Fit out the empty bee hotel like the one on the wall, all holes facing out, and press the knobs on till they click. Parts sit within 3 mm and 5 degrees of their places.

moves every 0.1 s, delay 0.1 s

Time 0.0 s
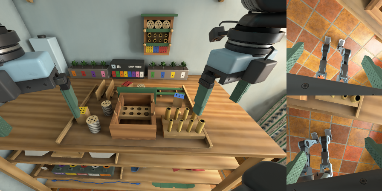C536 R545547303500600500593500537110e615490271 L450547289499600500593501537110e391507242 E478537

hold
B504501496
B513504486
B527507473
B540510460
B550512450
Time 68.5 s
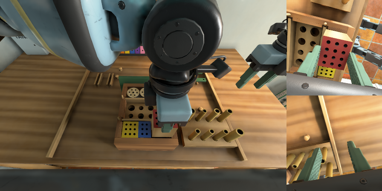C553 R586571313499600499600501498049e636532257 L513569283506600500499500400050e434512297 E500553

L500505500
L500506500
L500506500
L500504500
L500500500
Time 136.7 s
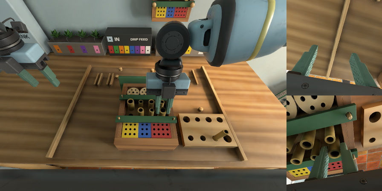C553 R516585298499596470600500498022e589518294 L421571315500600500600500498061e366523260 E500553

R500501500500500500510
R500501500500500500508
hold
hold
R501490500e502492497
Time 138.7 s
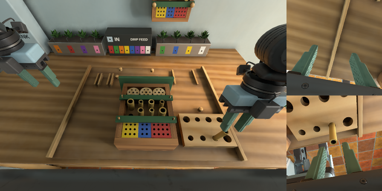C553 R562580281499595470600501498030e631523262 L421571315500600500600500498061e366523260 E500553

R499508500501500500494
R500516500
R500520500e500505502
R500518500e499502502
R500511500e498501502
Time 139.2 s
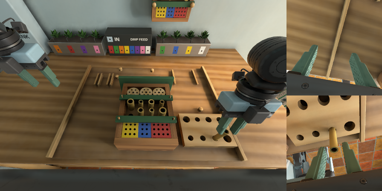C553 R562587281499596471600500498025e631525263 L421571315500600500600500498061e366523260 E500553

Re499502501
hold
hold
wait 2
R500500500500500500476
hold
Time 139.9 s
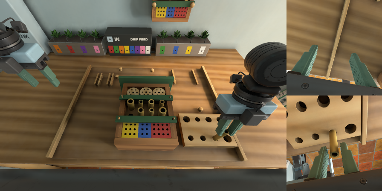C553 R562588281499596471600500498024e631525263 L421571315500600500600500498061e366523260 E500553

hold
hold
R500492500
R500477500
R498463501
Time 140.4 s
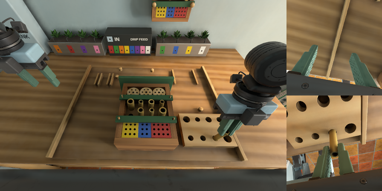C553 R562587281499596471600500498014e631525263 L421571315500600500600500498061e366523260 E500553

R494452502
R485451504e486473507
R473455506
R461464509
R453475511
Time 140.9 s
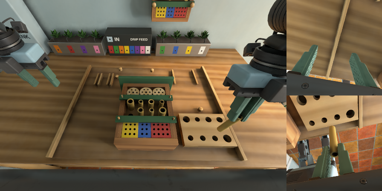C553 R556564283499596471600501498014e626513265 L421571315500600500600500498061e366523260 E500553

R447484512e455478531
R446491512e453483529
R445494513e451486526
R445496513e449490524
R444496513e448492521
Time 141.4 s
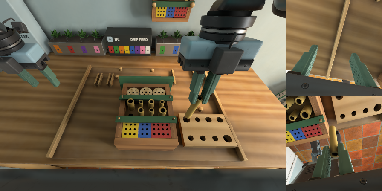C553 R528555289499596471600500498014e602503281 L421571315500600500600500498061e366523260 E500553

R444498513e447495518
R446504513e448500515
R448512512e450506514
R456523510e457513513
R467535508e468517511
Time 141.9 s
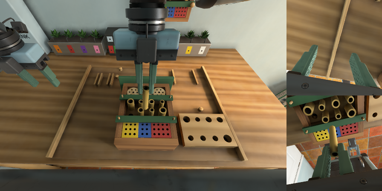C553 R499556296500596471600500498014e573502291 L421571315500600500600500498061e366523260 E500553

R481539505e482518509
R492532503500500501500e493515507
R499520501
R501509500
hold
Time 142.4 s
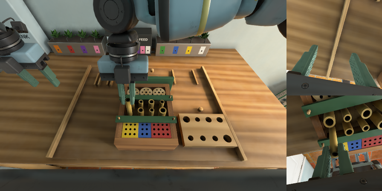C553 R489572299499596471600501498014e563509295 L421571315500600500600500498061e366523260 E500553

hold
hold
R500501500
R500503500
R500506500
R500509500
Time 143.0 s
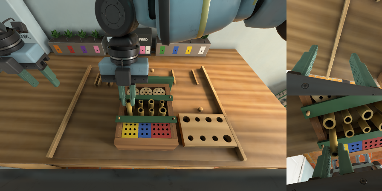C553 R489573299499596471600501498014e563510296 L421571315500600500600500498061e366523260 E500553

R500517500
R500523500
R500523500
R500519500e498506502
R500511500
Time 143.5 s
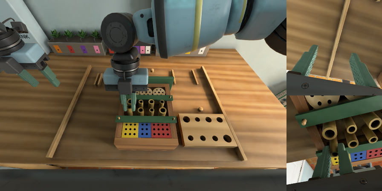C553 R489582299499596471600500498014e563515297 L421571315500600500600500498061e366523260 E500553

R500503500
hold
hold
R500500500500500500511
hold
hold
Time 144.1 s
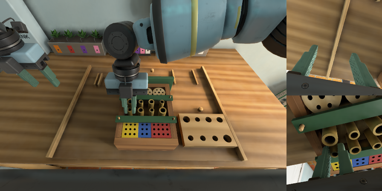C553 R489585299499596471600500498017e563515298 L421571315500600500600500498061e366523260 E500553

hold
R501492500
R502476501
R512468503502500499500
R527471505504500499500
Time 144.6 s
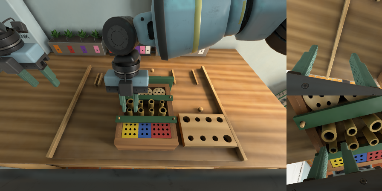C553 R490581299499596471600500498025e564513297 L421571315500600500600500498061e366523260 E500553

R541483507505500500500e539485490
R548497509505500500500e544492490
R550507510505500500500e545497489
R551511510506500500500
R550512510506500500500
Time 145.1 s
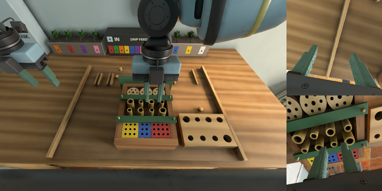C553 R511574303499598480600500498025e583507292 L421571315500600500600500498061e366523260 E500553

R550511510506500499500
R550511510506500499500e541505481
R549511509506500500500e540505478
R550512509506500500500
R550513510506500499500
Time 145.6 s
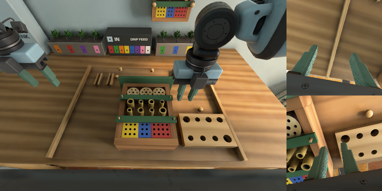C553 R538580308499600491600500498025e607510282 L421571315500600500600500498061e366523260 E500553

R545519509505500499500
R537528508504500499500
R526532505503500500500e515514490
R513531502e507511497
R504522501
